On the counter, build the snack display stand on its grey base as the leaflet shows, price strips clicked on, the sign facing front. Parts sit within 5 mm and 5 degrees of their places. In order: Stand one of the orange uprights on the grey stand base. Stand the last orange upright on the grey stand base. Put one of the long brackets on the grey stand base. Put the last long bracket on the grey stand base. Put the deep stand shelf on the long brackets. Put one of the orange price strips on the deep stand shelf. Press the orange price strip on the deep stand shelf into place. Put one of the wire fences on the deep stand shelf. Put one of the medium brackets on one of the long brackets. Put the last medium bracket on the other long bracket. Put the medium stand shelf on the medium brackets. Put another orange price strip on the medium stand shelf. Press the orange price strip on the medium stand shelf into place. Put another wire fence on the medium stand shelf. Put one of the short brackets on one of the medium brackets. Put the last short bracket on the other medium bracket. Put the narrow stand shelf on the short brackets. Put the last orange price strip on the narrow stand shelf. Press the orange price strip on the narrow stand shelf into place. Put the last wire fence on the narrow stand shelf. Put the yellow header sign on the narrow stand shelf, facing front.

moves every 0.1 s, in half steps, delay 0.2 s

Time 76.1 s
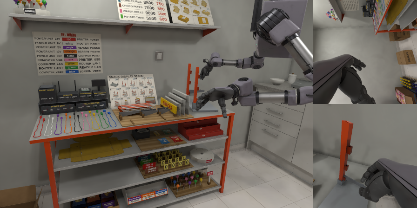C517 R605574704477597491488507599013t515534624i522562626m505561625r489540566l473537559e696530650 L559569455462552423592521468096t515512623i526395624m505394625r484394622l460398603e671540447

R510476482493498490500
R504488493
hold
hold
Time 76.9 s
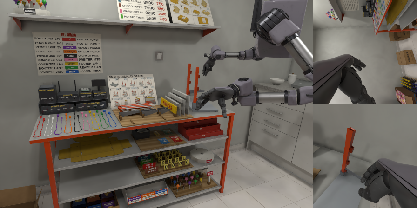C517 R609565697486598483488515598013t515533624i522561625m505560625r489540566l473537559e699517658 L559569455462551423592521468096t515512623i526395624m505394625r484394622l460398603e671540447

R496500499 B530518534
B539524544
B546530553
B551534560
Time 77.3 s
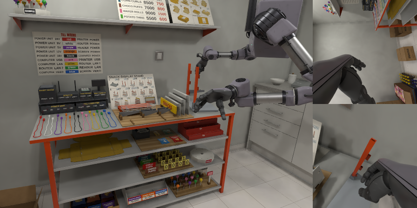C517 R587565691488598482481515597013t515533624i522561625m505561625r489540566l473537559e684517659 L555569446467551421594521475096t515512623i526395624m505394625r484394622l460398603e668540447

B555536564
B556537566
B556537566
B555537565
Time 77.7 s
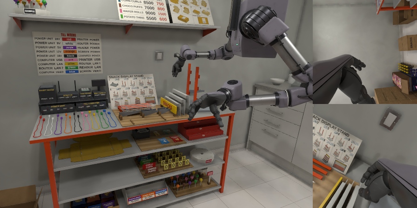C517 R534565671491598480464515592013t515533624i522561625m505561625r489540566l473537559e637517657 L546569424482551416597521492096t515512623i526395624m505394625r484394622l460398603e658540445

B551534560
B545529553
B537524544
B528518534
